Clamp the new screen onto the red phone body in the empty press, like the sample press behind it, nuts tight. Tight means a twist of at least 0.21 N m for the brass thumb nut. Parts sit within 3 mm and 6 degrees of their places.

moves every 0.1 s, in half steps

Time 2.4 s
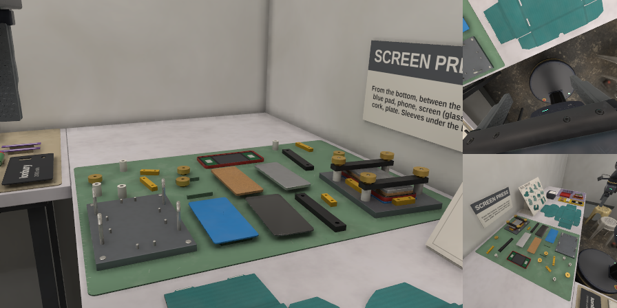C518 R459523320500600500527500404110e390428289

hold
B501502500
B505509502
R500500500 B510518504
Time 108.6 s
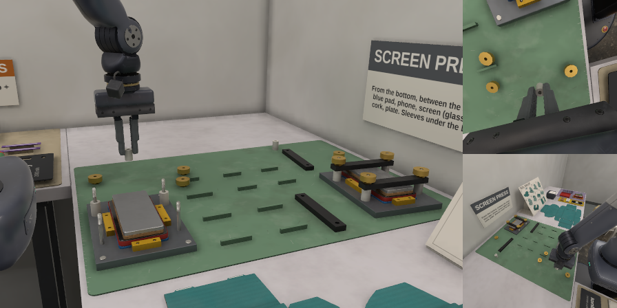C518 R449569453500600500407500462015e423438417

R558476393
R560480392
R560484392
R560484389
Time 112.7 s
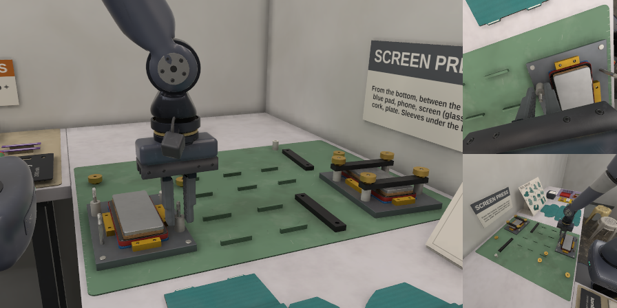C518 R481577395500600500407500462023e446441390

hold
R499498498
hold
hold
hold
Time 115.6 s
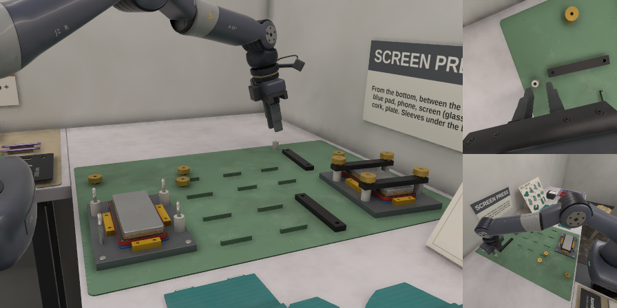C518 R529570508522597508535499406026e459489445

R508516515503494497500
R501504502502498499500
hold
hold
hold
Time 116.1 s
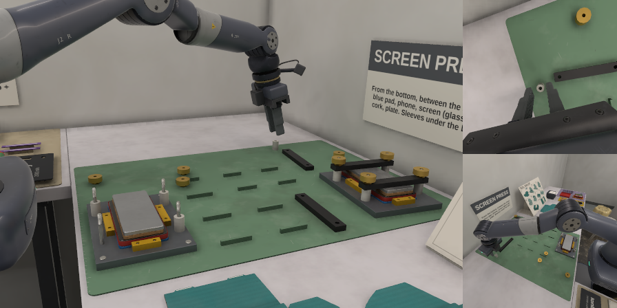C518 R530572510522597509538500408026e460493446

hold
R500496497
R499496496
R499496496
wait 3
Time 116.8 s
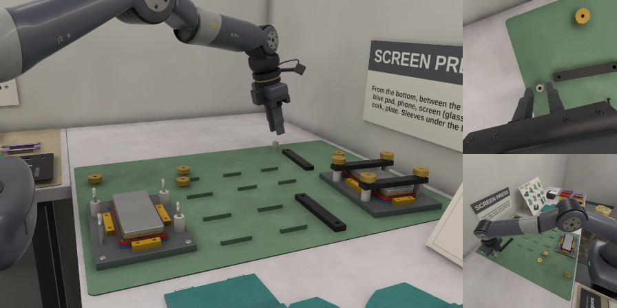C518 R530572510522597509538500407026e460493446

R497514500
R497528503
R498534501
R499526498
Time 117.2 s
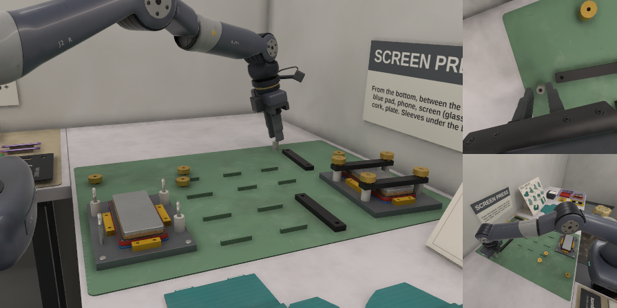C518 R530577510522597509538500407026e460496447

R499514498
R499502498
hold
R500496497500500500486
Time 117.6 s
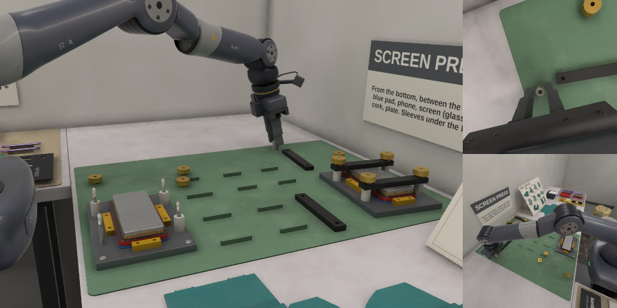C518 R530579510522597509538500407026e461497447

hold
hold
hold
hold
hold
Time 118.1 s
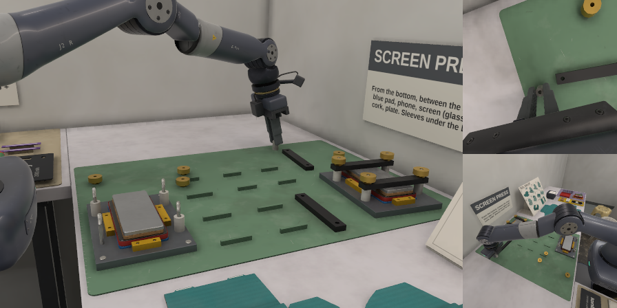C518 R530579510522597509538500407015e461497447

R490478482
R478458463500498500500
R464454438502494499500
R452470417500492500500
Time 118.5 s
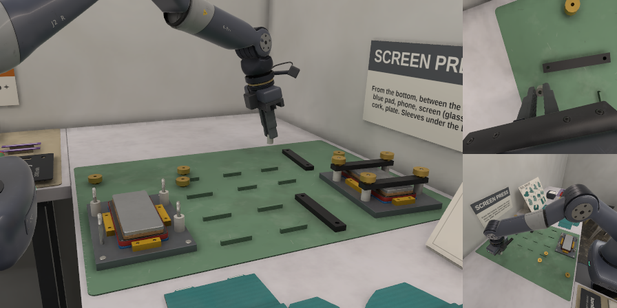C518 R525572501523597510541500409015e458481442

R443476401500494500500
R436484394498492501500
R432486389498492501500
R433488386500492503500
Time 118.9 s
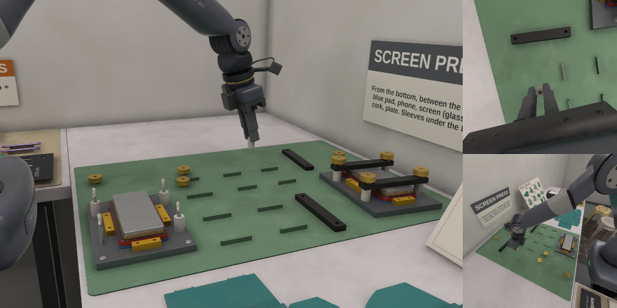C518 R511568478522597512546500411015e450459430

R433488386500492503500
R435490389498492501500
R433490386498492501500
R433488386498490501500
